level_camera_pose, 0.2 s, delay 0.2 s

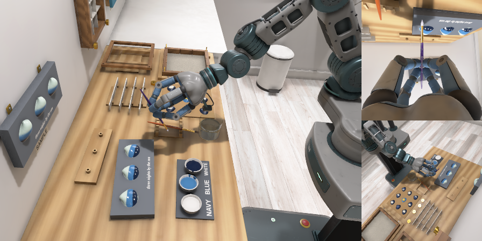R -32 516 660, -84 47 -27, -14 -67 -72, 11, tips 0 -15 157, 16 0 157, 0 16 156, -15 0 156. Base. Camera 670, 5 64 76, 100 -8 0
R492629415416547473486433428011t500500500i500500500m500500500r500500500 B500500500

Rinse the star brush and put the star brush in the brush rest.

R515624425419536453505425434000t500503498i494498497m499495498r505498497
